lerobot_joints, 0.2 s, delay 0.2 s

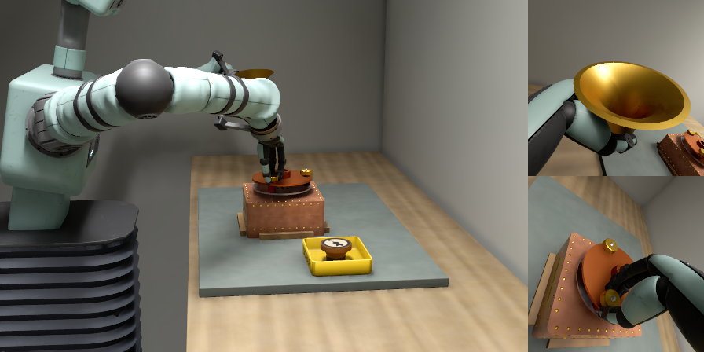R joints 107 82 -92 115 -82 49 157, 492 -168 977, 0 0 -100, 50 87 0, 19, tips 12 24 104, 21 55 105, 5 56 105. L joints 17 74 13 106 140 -57 50, 498 303 1078, 0 -95 -31, -100 0 0, 27, tips 13 -19 104, 20 -58 105, 5 -59 105. Torso joints 188. Base. Camera 349 -1661 1363, 8 97 -25, 100 -9 -1
{"right_j1.pos": 107.0, "right_j2.pos": 81.9, "right_j3.pos": -92.0, "right_j4.pos": 115.3, "right_j5.pos": -82.0, "right_j6.pos": 48.5, "right_j7.pos": 156.7, "right_grip.pos": 23, "right_thumb_x.pos": 11.7, "right_thumb_y.pos": 24.4, "right_thumb_z.pos": 104.3, "right_index_x.pos": 20.7, "right_index_y.pos": 55.4, "right_index_z.pos": 104.8, "right_middle_x.pos": 4.8, "right_middle_y.pos": 56.0, "right_middle_z.pos": 104.9, "left_j1.pos": 17.0, "left_j2.pos": 74.5, "left_j3.pos": 13.2, "left_j4.pos": 105.9, "left_j5.pos": 140.1, "left_j6.pos": -56.7, "left_j7.pos": 50.1, "left_grip.pos": 34, "left_thumb_x.pos": 13.3, "left_thumb_y.pos": -18.8, "left_thumb_z.pos": 104.1, "left_index_x.pos": 20.3, "left_index_y.pos": -58.0, "left_index_z.pos": 105.1, "left_middle_x.pos": 4.7, "left_middle_y.pos": -59.5, "left_middle_z.pos": 104.5, "t1.pos": 187.6, "forward.pos": 0.0, "left.pos": 0.0, "turn_left.pos": 0.0}

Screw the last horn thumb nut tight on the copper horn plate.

{"right_j1.pos": 101.6, "right_j2.pos": 73.1, "right_j3.pos": -85.6, "right_j4.pos": 98.4, "right_j5.pos": -65.1, "right_j6.pos": 74.2, "right_j7.pos": 95.8, "right_grip.pos": 31, "right_thumb_x.pos": 11.9, "right_thumb_y.pos": 21.0, "right_thumb_z.pos": 103.9, "right_index_x.pos": 20.9, "right_index_y.pos": 59.2, "right_index_z.pos": 104.9, "right_middle_x.pos": 4.4, "right_middle_y.pos": 59.8, "right_middle_z.pos": 104.6, "left_j1.pos": 16.8, "left_j2.pos": 74.5, "left_j3.pos": 13.3, "left_j4.pos": 106.0, "left_j5.pos": 140.2, "left_j6.pos": -56.8, "left_j7.pos": 50.1, "left_grip.pos": 15, "left_thumb_x.pos": 14.5, "left_thumb_y.pos": -31.7, "left_thumb_z.pos": 101.0, "left_index_x.pos": 19.8, "left_index_y.pos": -53.0, "left_index_z.pos": 104.0, "left_middle_x.pos": 5.2, "left_middle_y.pos": -52.6, "left_middle_z.pos": 102.1, "t1.pos": 187.5, "forward.pos": 0.1, "left.pos": 0.0, "turn_left.pos": 0.0}
